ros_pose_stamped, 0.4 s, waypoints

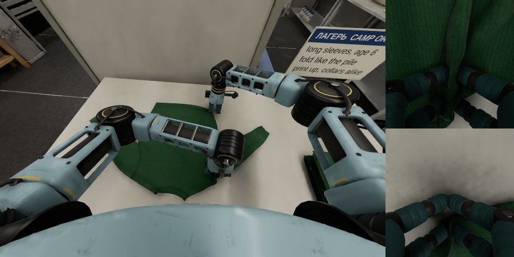R 562 -110 14, 0 0 -100, -99 10 0, 0, tips 19 -8 128, 19 4 127, -19 8 128, -19 -8 128. L 257 -92 13, 0 0 -100, -10 -99 0, 0, tips 18 11 128, 19 -6 127, -19 -8 128, -19 8 127. Base. Head 0 57. Camera 123 -1 527, 54 0 -84, 0 -100 0
right_pose: {position: {x: 0.5620, y: -0.1099, z: 0.0138}, orientation: {x: -0.670, y: 0.742, z: 0.001, w: 0.001}}
right_gripper: {position: 0.0000}
right_thumb: {thumb_x: 0.0186, thumb_y: -0.0075, thumb_z: 0.1278}
right_index: {index_x: 0.0186, index_y: 0.0042, index_z: 0.1266}
right_middle: {middle_x: -0.0186, middle_y: 0.0083, middle_z: 0.1283}
right_ring: {ring_x: -0.0186, ring_y: -0.0080, ring_z: 0.1282}
left_pose: {position: {x: 0.2569, y: -0.0916, z: 0.0133}, orientation: {x: -0.999, y: 0.053, z: -0.002, w: 0.001}}
left_gripper: {position: 0.0001}
left_thumb: {thumb_x: 0.0184, thumb_y: 0.0107, thumb_z: 0.1280}
left_index: {index_x: 0.0186, index_y: -0.0056, index_z: 0.1267}
left_middle: {middle_x: -0.0186, middle_y: -0.0081, middle_z: 0.1277}
left_ring: {ring_x: -0.0186, ring_y: 0.0080, ring_z: 0.1274}
base: {forward: 0.0000, left: 0.0000, turn_left: 0.000}
head: {pan: 0.000, tilt: 1.000}

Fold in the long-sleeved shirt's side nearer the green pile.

right_pose: {position: {x: 0.5584, y: -0.1095, z: 0.0123}, orientation: {x: -0.667, y: 0.745, z: -0.001, w: 0.002}}
right_thumb: {thumb_x: 0.0186, thumb_y: -0.0074, thumb_z: 0.1316}
right_index: {index_x: 0.0186, index_y: 0.0070, index_z: 0.1312}
right_middle: {middle_x: -0.0186, middle_y: 0.0143, middle_z: 0.1313}
right_ring: {ring_x: -0.0186, ring_y: -0.0140, ring_z: 0.1312}
left_pose: {position: {x: 0.2583, y: -0.0847, z: 0.0119}, orientation: {x: -0.999, y: 0.052, z: -0.001, w: 0.003}}
left_gripper: {position: 0.0000}
left_thumb: {thumb_x: 0.0184, thumb_y: -0.0074, thumb_z: 0.1190}
left_index: {index_x: 0.0186, index_y: 0.0182, index_z: 0.1116}
left_middle: {middle_x: -0.0186, middle_y: 0.0189, middle_z: 0.1107}
left_ring: {ring_x: -0.0186, ring_y: -0.0179, ring_z: 0.1112}
base: {forward: 0.0001, left: 0.0006, turn_left: 0.001}
